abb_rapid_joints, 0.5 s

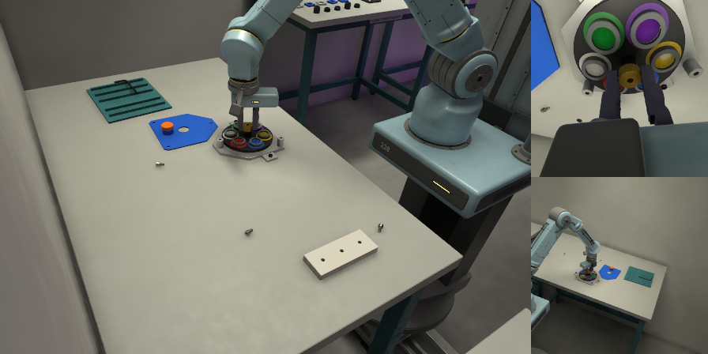R joints 15 40 -13 105 4 43 67, 520 -204 50, 0 2 -100, -90 44 1, 22. Torso joints 529. Base. Camera 924 502 543, -44 -65 -62, -85 52 6
MoveAbsJ [14.8,39.6,-13.4,105.3,4.5,43.5,66.8], vmax, fine, tool0;
g_MoveTo 21.7;
Set_torso [529.3];
Set_base [0.0,0.0,0.0];

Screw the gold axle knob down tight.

MoveAbsJ [3.3,42.3,-31.4,107.1,21.8,47.3,113.1], vmax, fine, tool0;
g_MoveTo 11.6;
Set_torso [530.1];
